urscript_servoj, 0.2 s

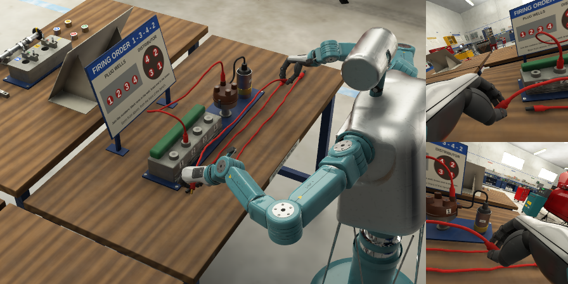R joints 35 72 -24 124 43 -62 80, 539 -333 923, 28 34 -89, 89 -44 12, 11, tips 15 34 124, 25 60 126, 6 61 125. L joints 77 83 -73 120 47 -47 85, 547 361 922, 28 -34 -90, -90 -42 -12, 12, tips 15 -33 124, 24 -59 126, 7 -60 125. Torso joints 225. Base. Camera -291 1657 2339, 39 -67 -63, -87 -50 -1
servoj([0.6141, 1.2567, -0.4161, 2.1681, 0.7563, -1.0819, 1.3898]) # right
rq_move(225) # right
set_thumb([0.015, 0.034, 0.124]) # right
set_index([0.025, 0.060, 0.126]) # right
set_middle([0.006, 0.061, 0.125]) # right
servoj([1.3391, 1.4507, -1.2656, 2.0873, 0.8231, -0.8221, 1.4778]) # left
rq_move(224) # left
set_thumb([0.015, -0.033, 0.124]) # left
set_index([0.024, -0.059, 0.126]) # left
set_middle([0.007, -0.060, 0.125]) # left
set_torso([0.225])
set_base([0.000, 0.000, 0.0000])

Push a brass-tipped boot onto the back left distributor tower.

servoj([0.4932, 1.3123, -0.3085, 2.1362, 0.7380, -0.9442, 1.5952]) # right
rq_move(254) # right
set_thumb([0.018, 0.060, 0.114]) # right
set_index([0.022, 0.046, 0.120]) # right
set_middle([0.005, 0.048, 0.119]) # right
servoj([1.3970, 1.4039, -1.3338, 2.1616, 0.6417, -0.8586, 1.8735]) # left
rq_move(254) # left
set_thumb([0.019, -0.059, 0.113]) # left
set_index([0.022, -0.046, 0.120]) # left
set_middle([0.006, -0.047, 0.119]) # left
